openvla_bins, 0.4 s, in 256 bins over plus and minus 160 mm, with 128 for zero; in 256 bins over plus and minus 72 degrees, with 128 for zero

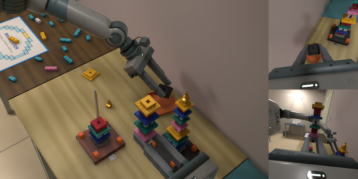R 22 102 710, -61 -61 51, 79 -45 42, 22. L 106 -6 1112, 63 68 37, -39 69 -61, 51. Camera 1674, 2 -66 -75

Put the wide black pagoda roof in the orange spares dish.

128 128 128 128 128 128 25 128 143 145 128 128 128 82
